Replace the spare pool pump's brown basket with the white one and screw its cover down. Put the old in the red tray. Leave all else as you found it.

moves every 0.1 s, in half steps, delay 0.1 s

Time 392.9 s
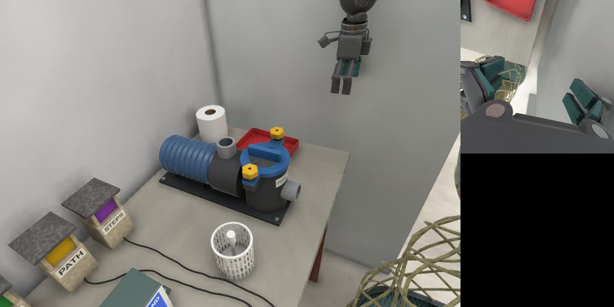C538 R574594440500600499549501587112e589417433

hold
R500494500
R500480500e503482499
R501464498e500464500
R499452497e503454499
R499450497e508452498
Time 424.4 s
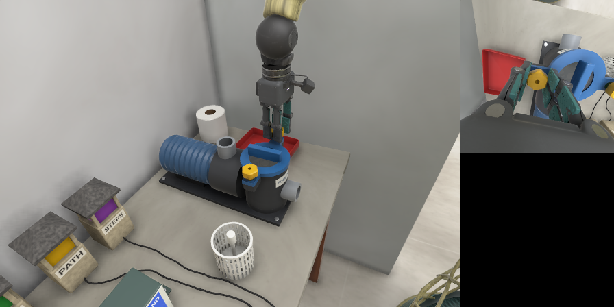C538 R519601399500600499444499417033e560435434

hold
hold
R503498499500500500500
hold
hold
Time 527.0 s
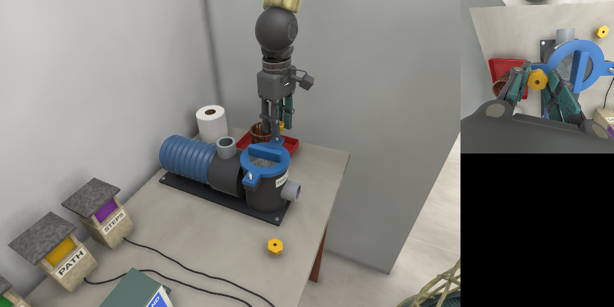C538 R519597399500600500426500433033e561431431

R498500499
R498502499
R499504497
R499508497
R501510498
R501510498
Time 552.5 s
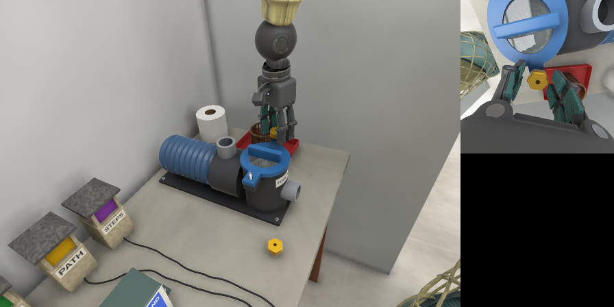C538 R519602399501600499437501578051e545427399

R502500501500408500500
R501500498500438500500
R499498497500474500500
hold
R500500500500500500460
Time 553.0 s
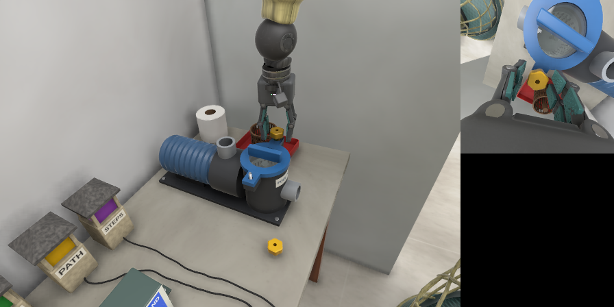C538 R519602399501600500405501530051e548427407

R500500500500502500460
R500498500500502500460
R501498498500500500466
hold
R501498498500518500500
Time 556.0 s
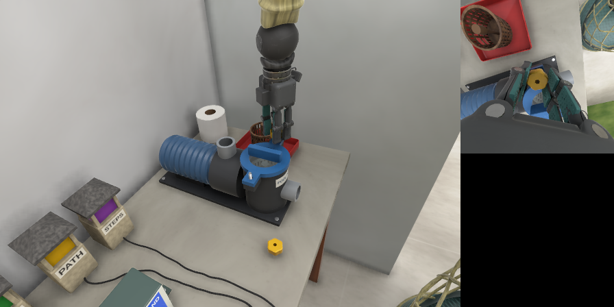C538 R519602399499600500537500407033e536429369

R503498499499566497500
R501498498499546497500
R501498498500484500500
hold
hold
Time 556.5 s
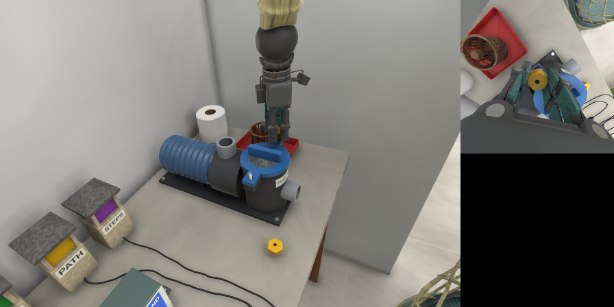C538 R519602399500600500510500401033e534431361

hold
hold
R501498498500500500500
hold
hold
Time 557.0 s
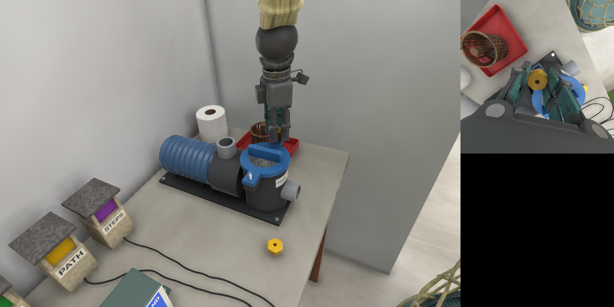C538 R519602399500600500512500401033e535431361

hold
R501498498500502500510
hold
R501498498500500500516
R501498498
hold
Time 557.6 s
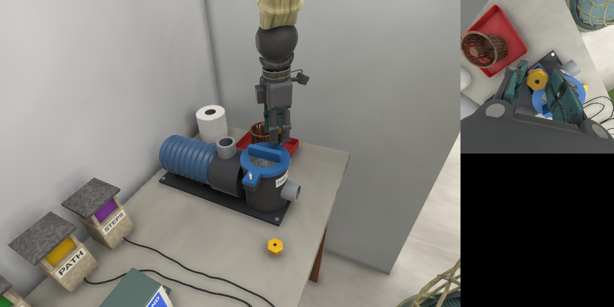C538 R519602399500600500511500401052e535431361

hold
R500496500500498500500
R502482501502494501500
R502470501
R503468499500498500500
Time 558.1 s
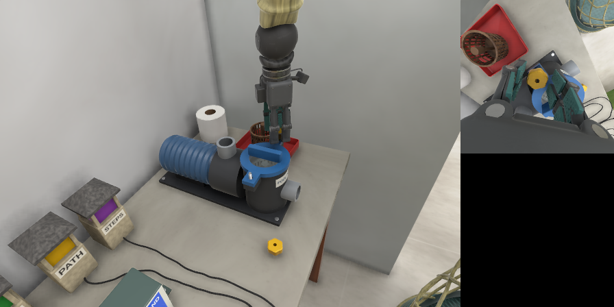C538 R519600399499600500514500401051e536428360

R501474498500494500500
R499486497498476499500
R500496500499452497500
R502500501499426497500
R502498501500410500500
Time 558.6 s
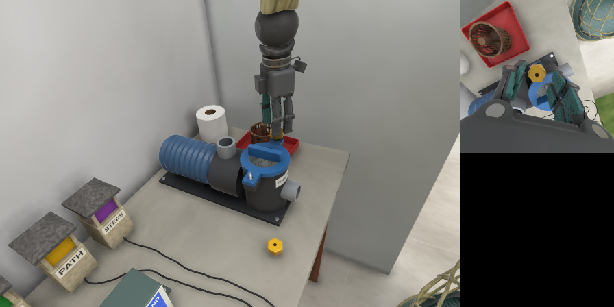C538 R519595399500600500533500405051e539425360

R500496500499404502500
R503496499500402500500
R501496498500402500500
R499498497500408500500
R498498499500426500500
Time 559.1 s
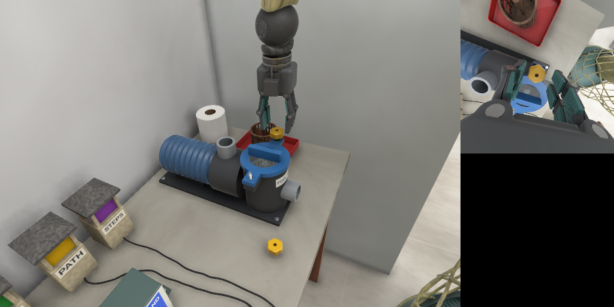C538 R519595399500600500594500467051e543421375

R500494500500450500500
R501484498499470502500
R501472494500480504500
R499460486502478508500
R497456475504474509500
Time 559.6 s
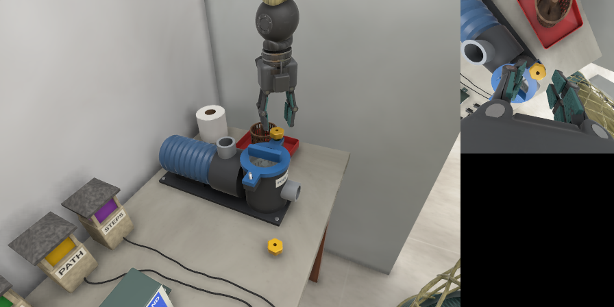C538 R519592399498600499599502513051e547418381

R495462459504470509500
R491470445504468509500
R492478434504466509500
R490484428504466509500
R491486424504466509500
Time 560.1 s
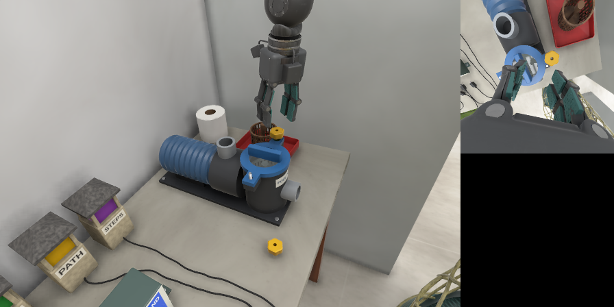C538 R517582387489599501591510541051e555409376

R490486421505466508500
R490486421506466506500
R490488421506466506500
R491490424504466505500
R490494428505464503503
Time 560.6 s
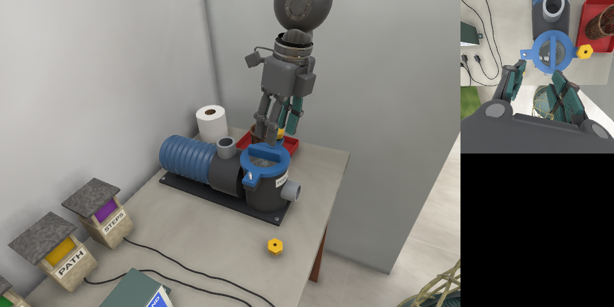C538 R514579365482598502572512568051e557406362

R492500434506464501500
R492508441506466501500
R493518446507466500500
R495528455507466497500
R496536465505466496500
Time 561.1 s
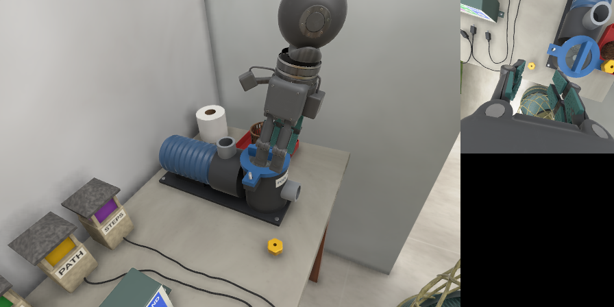C538 R512580348480598501545508589054e556408346

R496544472505466496500
R498554480506464494500
R498562487504464493500
R500570493504466493500
R501574498504466493500
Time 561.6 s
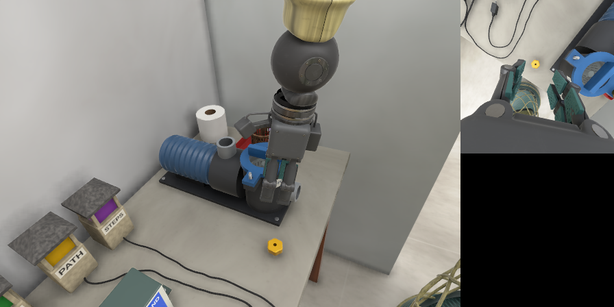C538 R511593341485599501514501599054e546419341

R502576501504466490500
R502576501502468489500
R503576499502468489500
R503572499502468489500
R501566498501470491500
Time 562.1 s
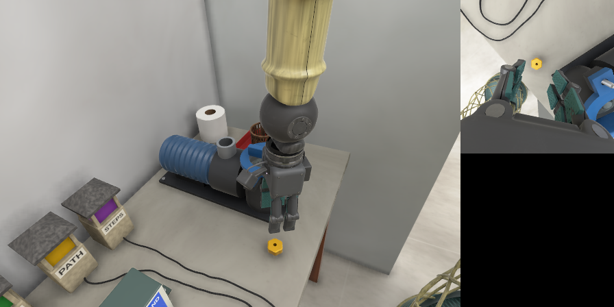C538 R511614341493600500482499598054e532438341

R500558500500474493500
R502542501499480494500
R502526501500488496500
R502510501501494498500
R501502498
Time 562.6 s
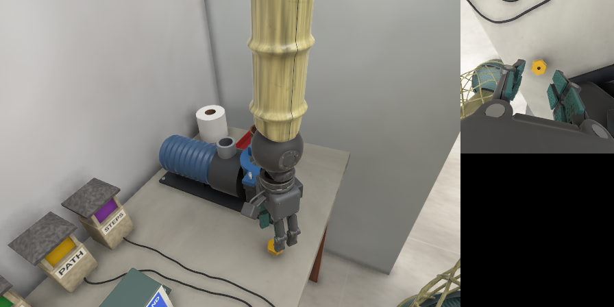C538 R512629341501600500460500592054e524451343

hold
hold
R496516500500498500500
R493532500500494500500
R494544501
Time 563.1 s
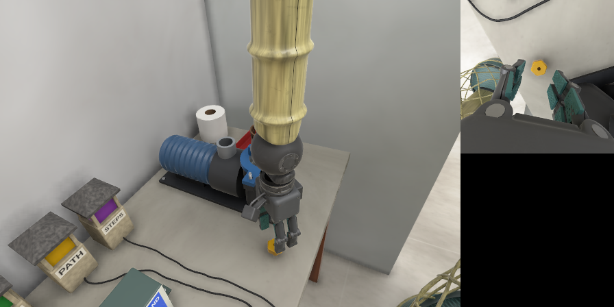C538 R511630341500600500460500591054e524453343

R497550501500498500500
R498544499499498502500
R501532498
R501518498
R500504500500500500500
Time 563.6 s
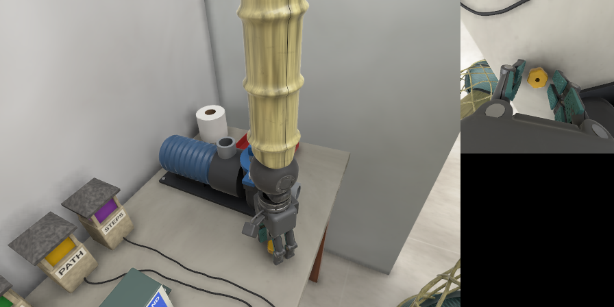C538 R510642341500600500457500590054e520464342

hold
R501500498500500500477
R501500498
hold
hold
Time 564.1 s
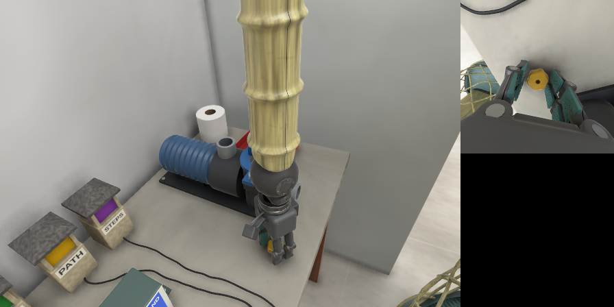C538 R510642341500600500457500590034e519465342

hold
R500500500500500500496
hold
hold
R500482500
R500462500
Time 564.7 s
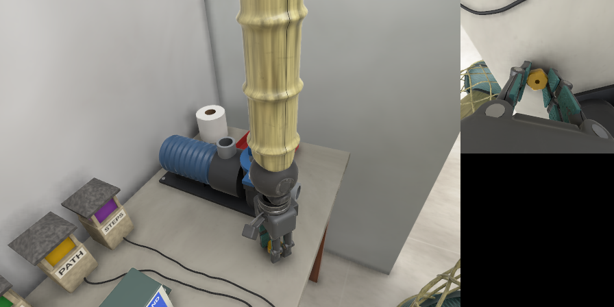C538 R510642341500600500457500590034e519465343

R501446498500492507500
R501436498501482514500
R500424500500476519500
R500418500502472520500
R498412499504470521500
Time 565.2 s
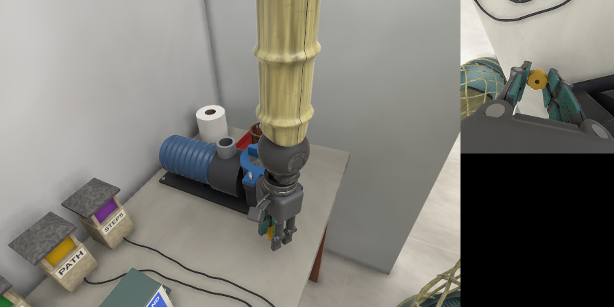C538 R510627341491600499447496585034e526450339

R497408501506468518500
R498406503506468513500
R495408509506468509500
R488418523508466502500
R481430538508466495500
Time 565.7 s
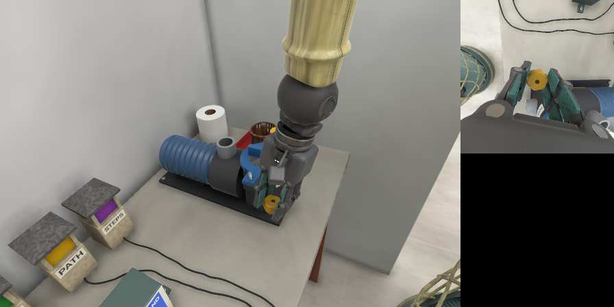C538 R509600342476597498424483562034e543424335

R475448555506466490500
R469462570507468485500
R468478572506470483500
R470490564505470480500e499514647
R478510543504474482500e489532609
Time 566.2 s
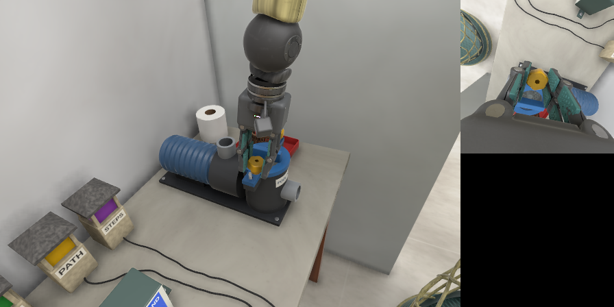C538 R502589357487599498408488537034e546417368

R489526521503478483500
R496534510502486489500
R499530502501488494500
R501518498501470498500
R502506497500444500500
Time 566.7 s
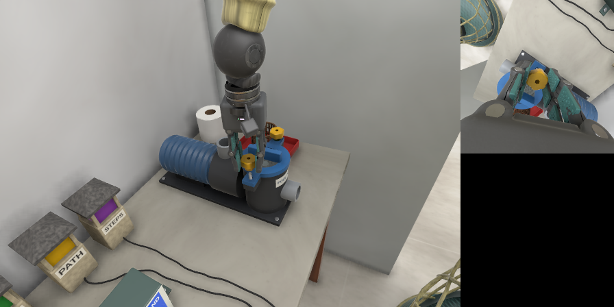C538 R499596364501600500401501516034e541428388

R503500499500418500500
R502500501500400500500
R500502500498392499500
R500502500498392499500
R500502500499392502500
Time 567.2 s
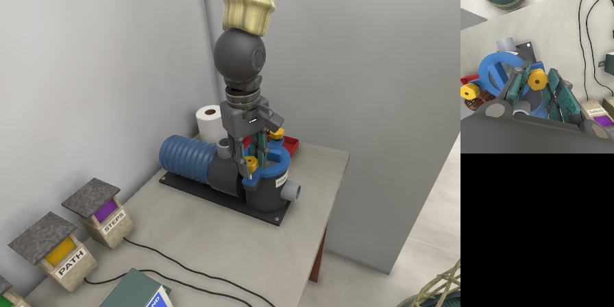C538 R499596364501600500424500435033e542435406

R501500498499394502500e510538572
R501500498500410500500
R500500500500432500500
R501500498500462500500
R499500497500486500500
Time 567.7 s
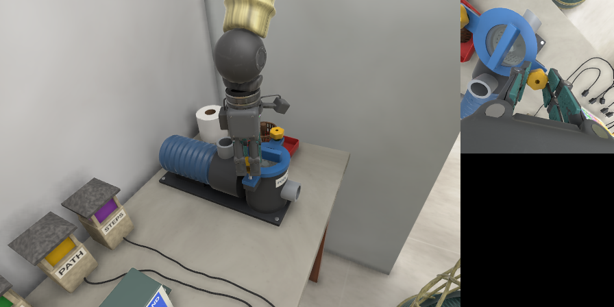C538 R499597364500600500491500400033e544441418

hold
R501498498
hold
hold
R501500498
R501502498
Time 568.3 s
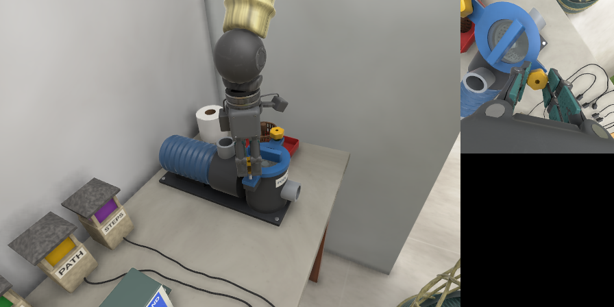C538 R499597364500600499498499400033e544442419

R501506498
R500508500
R500510500
R501510498
R501510498
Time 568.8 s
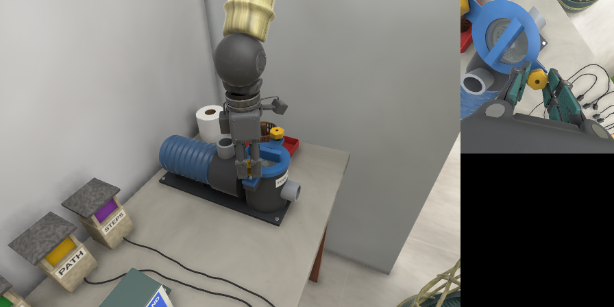C538 R499599364500600499497499400033e543443418

R500510500
R500510500
R503510499
R501498498
hold
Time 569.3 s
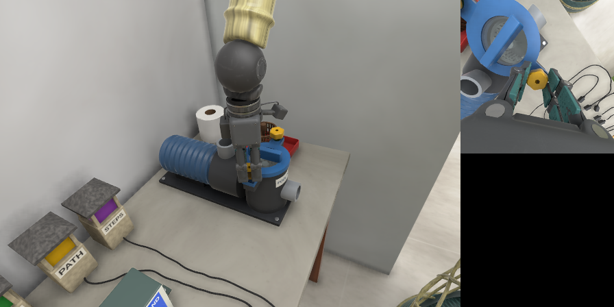C538 R499601364500600499497499400034e542444417

hold
hold
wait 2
R503500499
R503500499501504498490
R501500498501524498500
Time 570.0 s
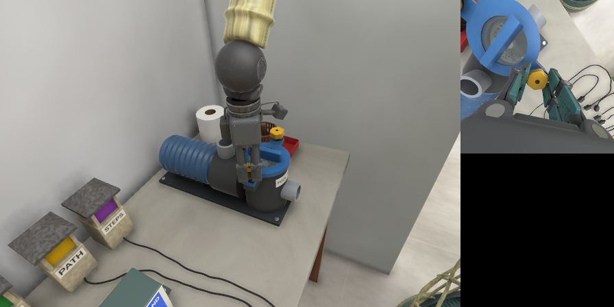C538 R499601364500600499497499400034e542444417

R503502499500550500500
R503502499500578500500
R503502499501600498500
R503502499501610498500
R503502499501612498500e489472427
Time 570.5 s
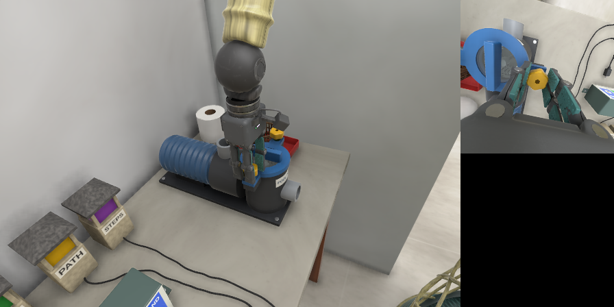C538 R499601364500600499436500423033e540439407

R503502499501610498500
R503502499501610498500
R503502499501610498500
R503502499501610498500
R503500499501610498500
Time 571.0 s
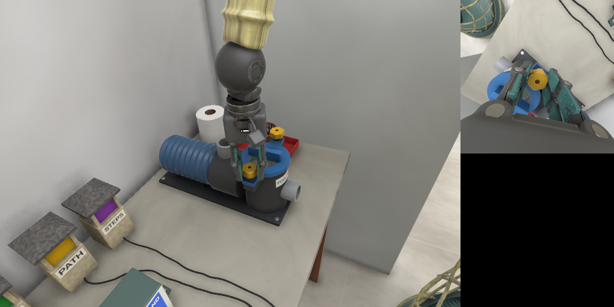C538 R499601364500600499401500516033e538432387

R501500498501610498500
R501502498501610498500
R501502498501610498500
R501502498501608498500
R503502499501608498500
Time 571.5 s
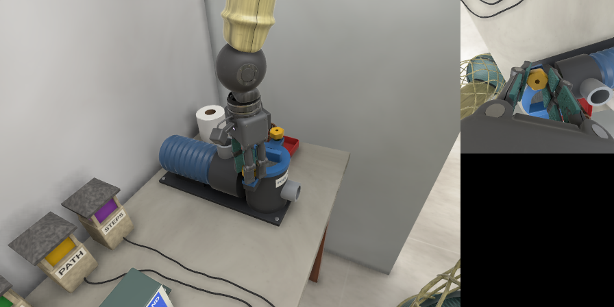C538 R499601364500600499475501597033e536429369

R503502499501610498500
R503502499501610498500
R503502499501608498500
R501502498501608498500
R503502499501610498500
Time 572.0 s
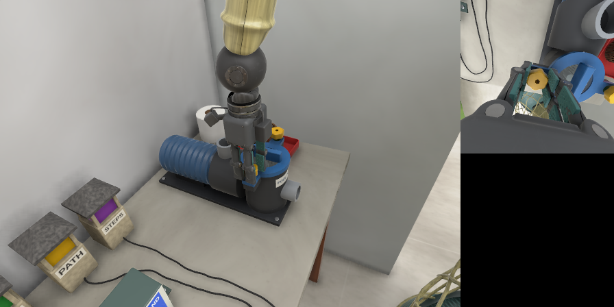C538 R499601363500600499563501578033e536429358

R503502499501610498500
R503502499501608498500
R503502499501608498500e499510445
R503502499501610498500
R503502499501610498500
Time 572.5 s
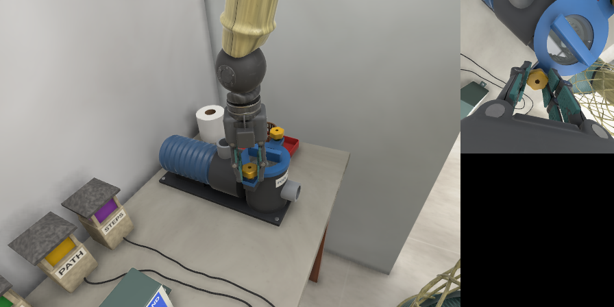C538 R499601363500600499599500484033e536431344

R503502499501608498500
R503502499501608498500
R503502499501608498500
R503502499501606498500
R502502497501588498500
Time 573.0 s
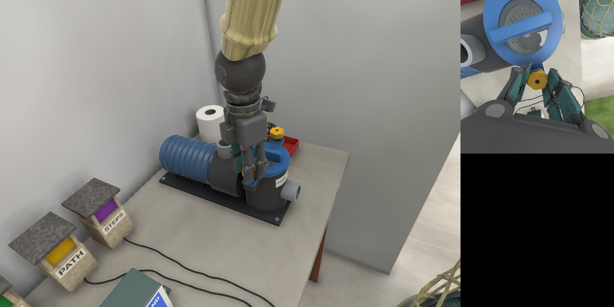C538 R499602364500600500537500407033e537436325

R502502497501564498500
R502500497498534499500
hold
hold
R501498498500500500500
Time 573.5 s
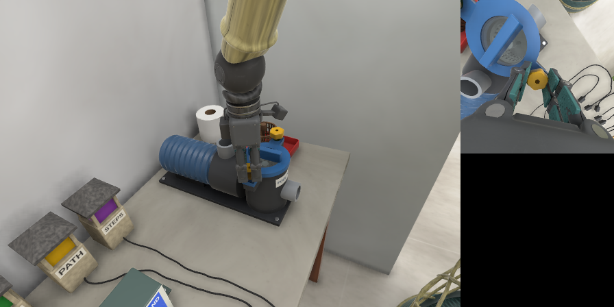C538 R499602364500600500497500400033e538441315

hold
hold
hold
R501500498500498500518
hold
hold
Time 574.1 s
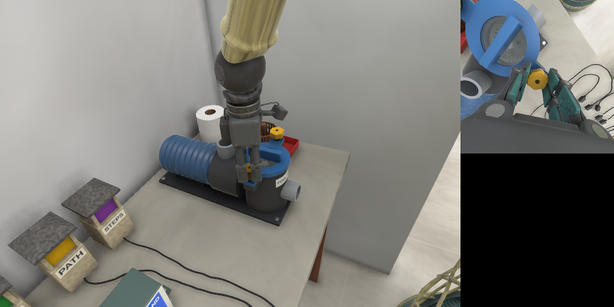C538 R499602364500600500496500400034e538441314

hold
R500498500500498500500
R501500498498478499500
R502502497498454499500
R503500499500428500500
